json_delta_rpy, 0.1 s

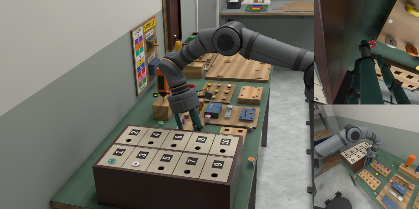R 594 -43 52, -34 17 -93, 81 -45 -38, 42. Base. Camera 315 1107 755, 31 -85 -41, -95 -32 -6

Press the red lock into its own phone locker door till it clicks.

{"arm": {"position": {"x": 0.9, "y": 2.3, "z": -0.5}, "rotation": {"roll": 0.1, "pitch": 0.1, "yaw": -0.6}, "grip": 0.31}}
